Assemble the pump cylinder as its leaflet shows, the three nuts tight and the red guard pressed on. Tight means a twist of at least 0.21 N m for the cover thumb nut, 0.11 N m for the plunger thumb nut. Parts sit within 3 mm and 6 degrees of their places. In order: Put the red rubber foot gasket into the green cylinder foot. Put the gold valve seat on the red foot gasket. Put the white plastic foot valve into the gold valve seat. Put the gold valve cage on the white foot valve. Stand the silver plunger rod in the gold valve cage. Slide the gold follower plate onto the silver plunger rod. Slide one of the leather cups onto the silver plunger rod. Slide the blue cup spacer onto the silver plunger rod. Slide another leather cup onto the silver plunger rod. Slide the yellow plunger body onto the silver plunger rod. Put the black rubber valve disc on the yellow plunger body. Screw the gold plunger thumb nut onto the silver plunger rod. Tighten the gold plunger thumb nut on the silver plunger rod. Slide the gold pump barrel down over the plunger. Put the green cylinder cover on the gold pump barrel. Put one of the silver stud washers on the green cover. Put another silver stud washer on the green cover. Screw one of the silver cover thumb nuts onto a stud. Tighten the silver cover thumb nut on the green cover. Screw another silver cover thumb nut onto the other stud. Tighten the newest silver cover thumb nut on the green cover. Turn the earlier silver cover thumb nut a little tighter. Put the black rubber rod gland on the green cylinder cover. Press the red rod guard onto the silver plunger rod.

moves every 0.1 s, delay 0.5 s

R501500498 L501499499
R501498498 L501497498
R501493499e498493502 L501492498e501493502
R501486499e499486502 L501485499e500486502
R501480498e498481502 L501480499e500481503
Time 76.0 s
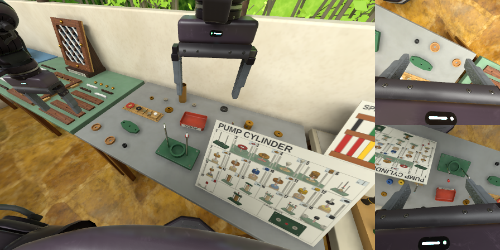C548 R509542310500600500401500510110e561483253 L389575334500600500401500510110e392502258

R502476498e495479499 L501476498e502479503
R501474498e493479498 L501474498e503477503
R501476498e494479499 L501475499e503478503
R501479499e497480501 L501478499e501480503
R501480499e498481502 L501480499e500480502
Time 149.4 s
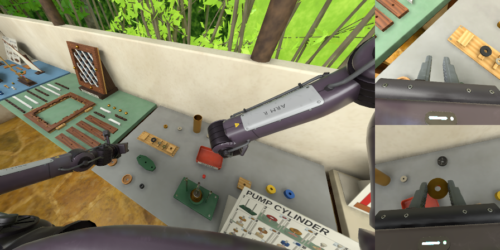C548 R552625337539571559583500445040e573520293 L405657352490571570599500514022e370563254

R465491501500480501500e507496495
R470490502500482501500e509497495
R475490503500484500500e509497496
R483492502500488501500e507499496
R490495501501493501500
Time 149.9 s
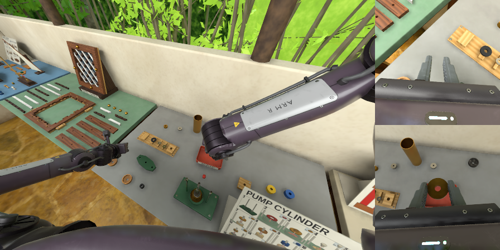C548 R529619338514571569598500481040e572518292 L405657352490571570599500514022e370564254

R496497499
R499498499500499500500
hold
hold
hold
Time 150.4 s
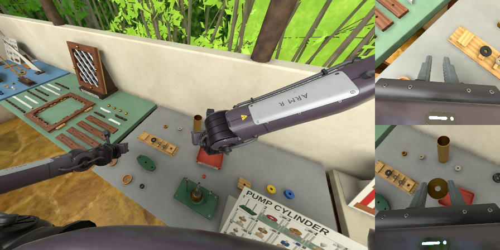C548 R514615340491571570599500513040e576515289 L405657352490571570599500514022e370564254

hold
R502500498
hold
R502500498
hold
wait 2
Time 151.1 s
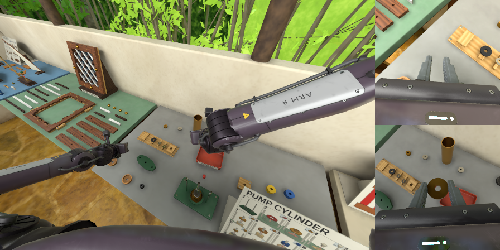C548 R512614340489571570599500516040e577515288 L405657352490571570599500514022e370563254

B498502498
B490506491
B480512481
B470519471
B462526463
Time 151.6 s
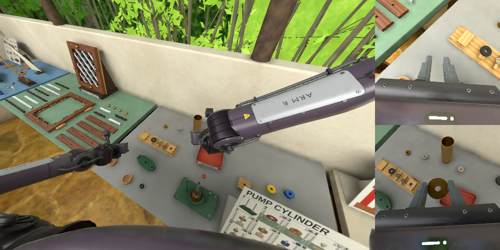C548 R513615340489571570599500516040e577515288 L405657352490571570599500514022e370563254

B456530457
B452533453
B449535450
B449535449
B451534451
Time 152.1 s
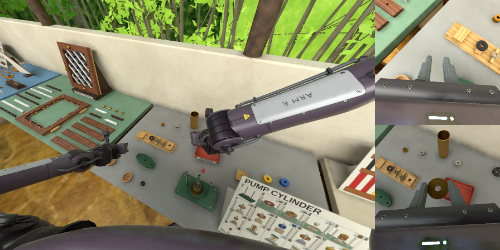C548 R512615339489571570599500516040e576515290 L405657351490571570599500514022e370563253

B455531455
B460527461
B467522468
B476516476
B486509486
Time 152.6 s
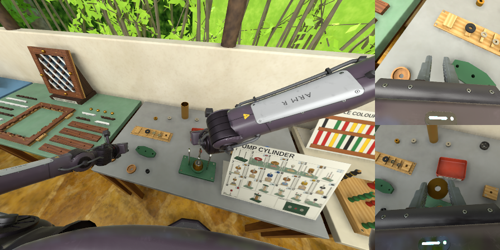C548 R512614340489571570599500516040e577515293 L405657353490571570599500514022e371563255

hold
hold
hold
hold
hold
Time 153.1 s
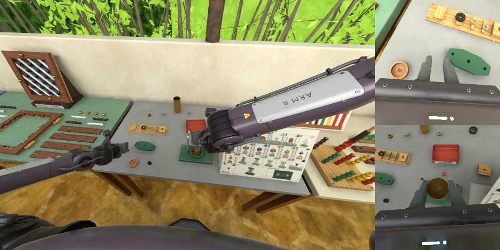C547 R513614341489571570599500515040e578515291 L406657353490571570599500514022e371564256

hold
hold
hold
hold
hold
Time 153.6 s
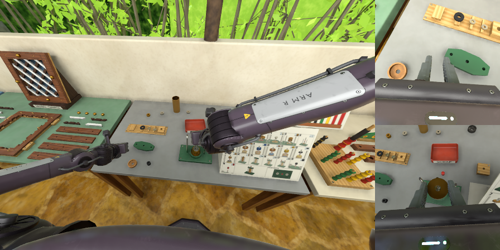C548 R513615340489571570599500516040e577515288 L405657352490571570599500514022e369563254

R501509499 L496501497500501500500
R501517500 L489503494500503500500
R501512500 L481506492500505500500
R501503499 L475508491500507500500
L469511487500509500500
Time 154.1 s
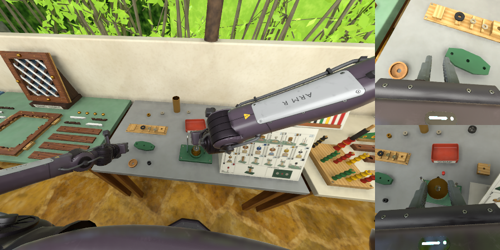C548 R513615340489571570599500516040e577515288 L405657352490571570599500514022e370563254

L465512486501510500540
L467512487501509500540
L472510489500508500540
L480506492500506500539
L488503494500504501500
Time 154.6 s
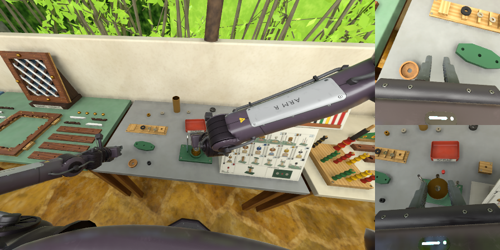C548 R513620341489571570599500516040e576518291 L396661349497571570600500505022e369559252

L495501497
L499500498
hold
hold
hold
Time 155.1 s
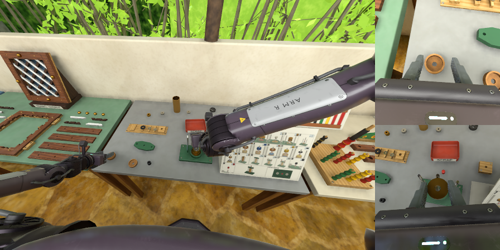C548 R513620341489571570599500516040e577518291 L380667344507571570599500490062e369556250

hold
hold
R500499499
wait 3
R500500505 L501504503
R499500512 L502510507500500499500
R499501517 L502515508
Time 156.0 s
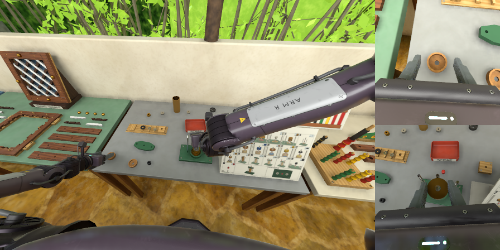C548 R513620341489571570599500516040e576518291 L379667343507571570599500489065e369556250

R499502519 L502517507
R499504513 L502515504
R500506506 L501511500
R501508501 L501506498
R501510499e499512506
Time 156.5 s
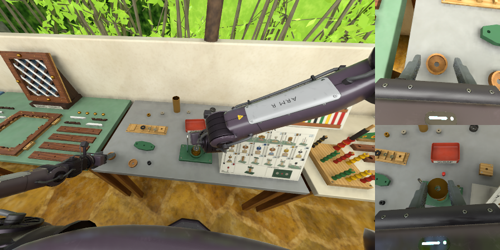C548 R512620345489571570599500515040e576519292 L380671346508571570599499489065e369559251

R501515498e502520508
R501521499e501523509
R501524499e501525509
R501524498e503527508
R501524498e501525507
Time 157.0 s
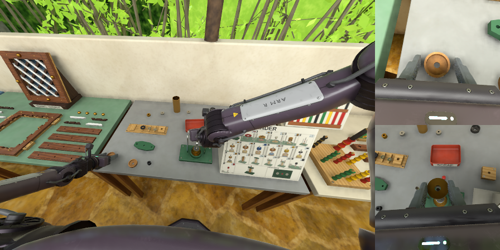C548 R512624350489571570599500516040e575522293 L380677347508571570599499489065e370567253

R501524498e501526506
R501524498e504527504
R501524498e505528503
R501523499e503526503
R501523499e500522502
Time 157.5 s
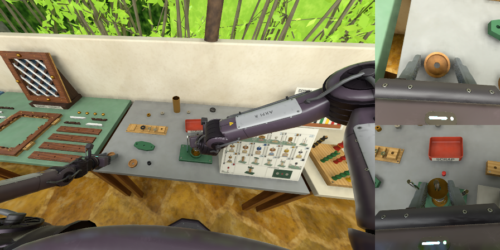C548 R511637350489571570599500515040e577535297 L380677347508571570599499489065e370567253

R500521498e500521500
R500518498e502521499
R501513498e501514500
R501508498500500500514
R501503499500500500510
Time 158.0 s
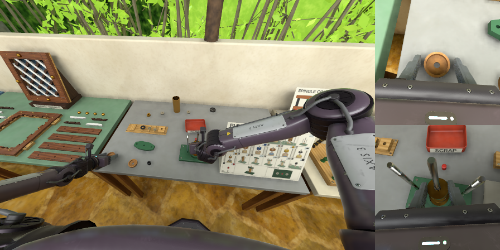C548 R511651350489571570599500515040e579549299 L380677347508571570599499489065e370567253

hold
hold
hold
hold
hold
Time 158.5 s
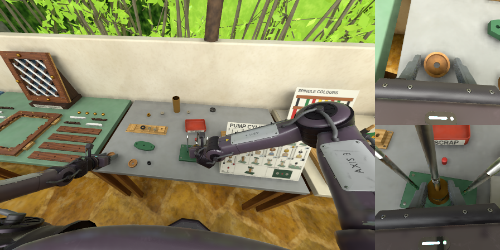C548 R511659350489571570599500515040e579557299 L380677347508571570599500489065e370566253

hold
R502495493 L500499499500500500475
R503491487
R505487481501501500500
R509484476500502500500
R518484471500504500500
R528486467500505500500 L501498499
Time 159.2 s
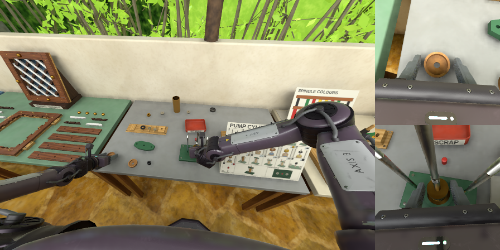C548 R511659350489571570599500515050e579557299 L380677347508571570599499489065e370567253

R538491467500506500500
R545495469500507500500e528490482
R549498474500507500500e528483481
R550502479500507500500e530483476
R544504484500506500500e530490474 L501496499
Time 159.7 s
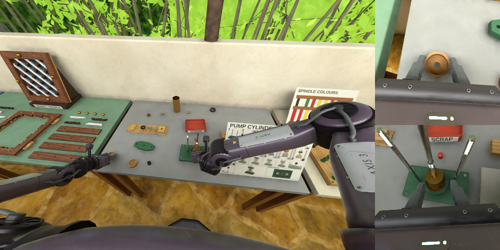C548 R516652339492571570599500512050e587555296 L380677347508571570599499489049e370567253

R536504488500505500500e536506464 L501493499
R532504490500504500500e543521452 L501491499
R539506488500505500500e544530436 L506490499e500498499
R549507486501506500500e537525430 L514489499e500495500
R555507486501507500500e526516432 L524488498500501501500
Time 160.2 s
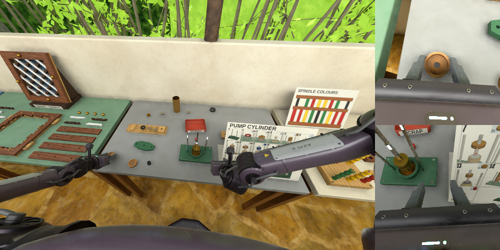C548 R540649324500571571600500500050e603548286 L380677347508571570599499489049e370567253

R553507486501507500500e516508435 L533484501501502500500
R553506485501507500500e509503438 L540484500500503500500
R553506483501507500500e504498444 L546482501500503500500
R553505481500507500500e500494451 L548481500500502500500
R551504480500507500500e499489460 L548480499500502500500
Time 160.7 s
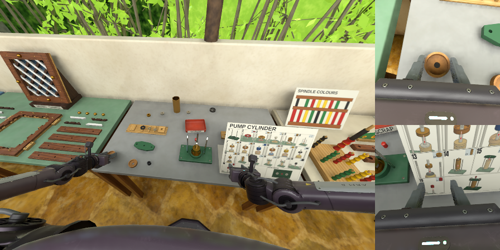C548 R562653317508571570599500489050e625558256 L383673347508571570599499489049e369564253

R547503480500507500500 L548480500500502500500
R541502481500507500500 L548481499500502500500
R530501485500505500500 L548480499500502500500
R520500489500503499500 L547479498500502500500
R511500493500502499500 L547480497500502499500
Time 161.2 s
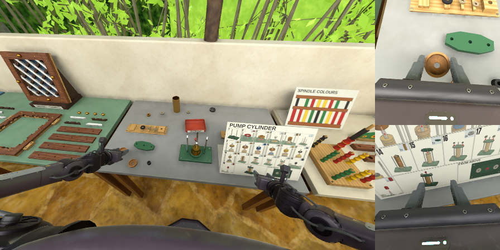C548 R591656309517571569597500475050e629558223 L405664348511571570599500485049e369561253

L547479497500502499500
L546478496500502500500
L546477495500502500500
L545476493500502500500
L544476492500502500500
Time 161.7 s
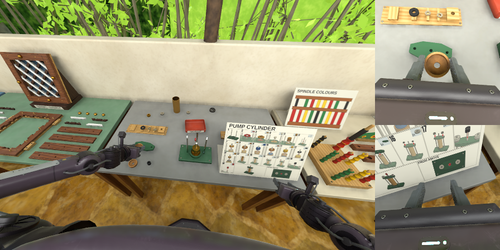C548 R611658300524571566594500466050e627555208 L432653348513571570598500481049e370566256

L545476491500502500500
Re503492512 L545476490e533534536
L544478491499501500500
L545480493499501500500
L536484495500501500500e553520537
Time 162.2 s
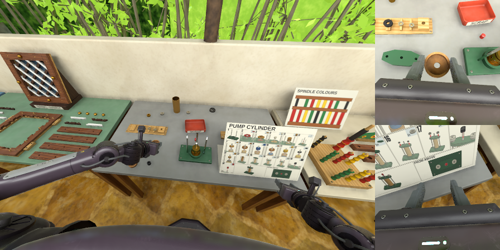C548 R612658300525571566594500465050e626554208 L458641346516571569597500477049e375578264

L524490497e533496533
L517494497500501500500e517469536
L513495497e510453537
L511496499e512455530
L513496498e516464524
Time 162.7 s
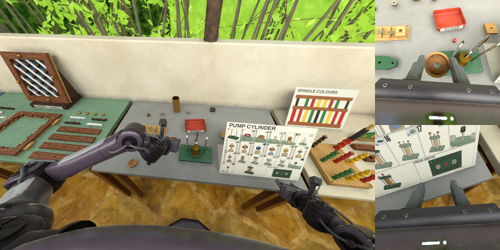C548 R612657299525571566594500465050e627552211 L483628341519571568597499474049e396596283

L516494498e521466522
L524491498499501500500e531461524
L529490498e536462522
L523492499e531469513
L514495499e518481507
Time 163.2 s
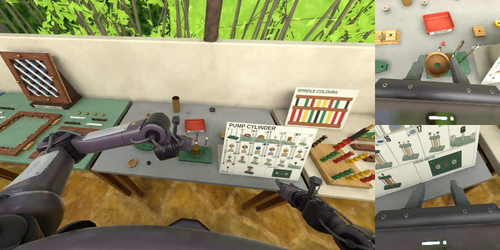C548 R612657299525571566594500465050e627552211 L494624341519570569596500473049e407581302

L505497498500501500500e508491502
hold
hold
hold
hold
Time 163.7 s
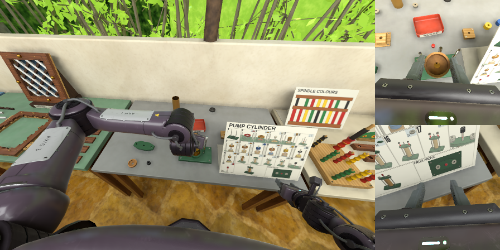C548 R612657299525571566594500465050e626552210 L506620340519571568596500473049e422561313

hold
hold
R498499499
hold
hold
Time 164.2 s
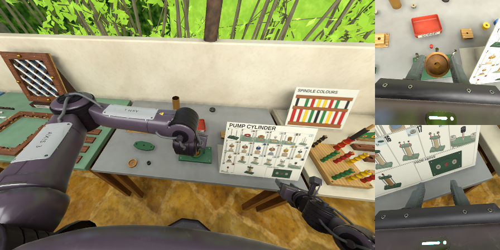C548 R612657299525571566594500465050e627552210 L508619340520571568596500472049e425559313

hold
L501500505e501496499
L502501512e499495499
L503501518e497498499
L504502521
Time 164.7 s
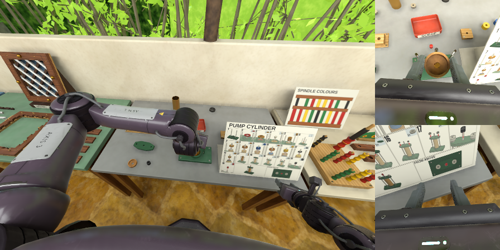C548 R611657299525571566594500465050e627552210 L508619340520571568596500472049e424559313

L503503517
L501505510
L500506503
L499508500
L499513499
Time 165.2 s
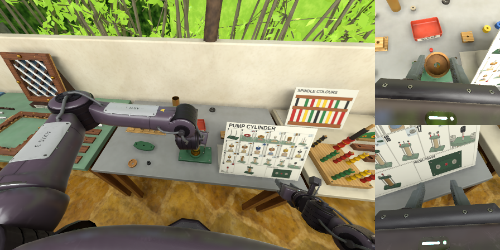C548 R611658299525571566594500465050e627552211 L510620347520571568596500472049e424558313

L499518499
R499499500 L499522499
L499524498
L498524498
L498524498
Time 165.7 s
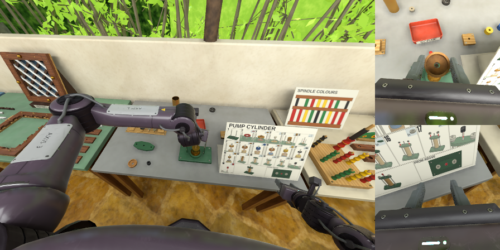C548 R611658299525571566594500465050e627552211 L511625351520571568596500472049e423560313

L499523499
L499524499
L499524499
L499523498
L499521498
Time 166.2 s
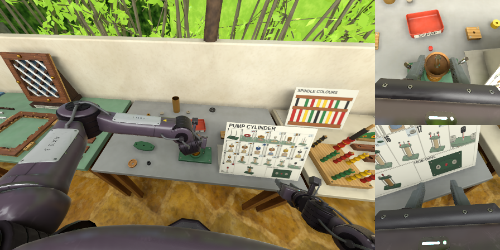C548 R611658299525571566594500465050e627552211 L511638351520571568596500472049e423565312

L499518499e508502501
L499513499
L499507499500500500514
L499503498500500500507
hold
